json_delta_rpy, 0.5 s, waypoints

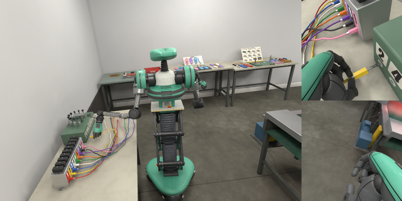R 376 -407 1034, 32 9 -94, -6 -99 -12, 7, tips 18 31 106, 18 63 108, 6 43 74, -10 40 66, -22 39 60. L -141 674 846, 8 33 -94, 99 9 11, 0, tips 18 -41 106, 18 -58 107, 7 -46 62, -10 -43 55, -23 -42 51. Base. Camera -1492 62 1766, 91 5 -40, 1 -100 -9

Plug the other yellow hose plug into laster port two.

{"right": {"position": {"x": 0.1, "y": 0.0, "z": 0.0}, "thumb": {"thumb_x": 0.0, "thumb_y": -0.2, "thumb_z": 0.8}, "index": {"index_x": 0.0, "index_y": -0.2, "index_z": 0.0}, "middle": {"middle_x": 0.0, "middle_y": 0.0, "middle_z": 0.1}, "ring": {"ring_x": 0.0, "ring_y": 0.2, "ring_z": -0.7}, "little": {"little_x": 0.2, "little_y": 0.0, "little_z": 0.1}}, "left": {"position": {"x": -5.3, "y": 12.9, "z": -1.9}, "thumb": {"thumb_x": 1.9, "thumb_y": -12.4, "thumb_z": -7.6}, "index": {"index_x": 3.0, "index_y": 13.1, "index_z": -7.4}, "middle": {"middle_x": 0.0, "middle_y": 0.0, "middle_z": -0.8}, "ring": {"ring_x": -0.1, "ring_y": -0.1, "ring_z": 0.0}, "little": {"little_x": 0.7, "little_y": -0.6, "little_z": -0.6}}, "base": {"forward": -0.1, "left": 0.1, "turn_left": 0.0}}
